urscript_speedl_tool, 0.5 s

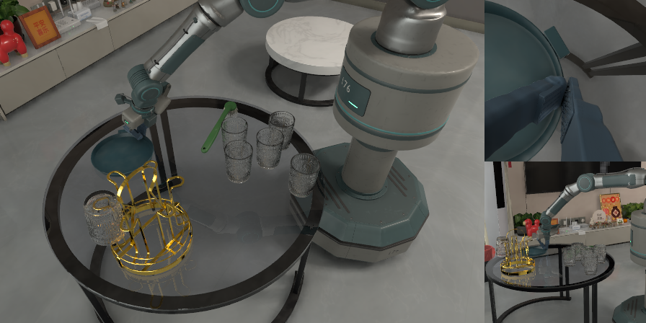R -318 772 887, -28 93 25, 59 -4 81, 2. Camera 789, 1 71 70, 100 -1 0

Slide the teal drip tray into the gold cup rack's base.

speedl(in_tool([-0.115, -0.008, -0.046, -0.18, -0.02, 0.49]), a=5)
rq_move(254)
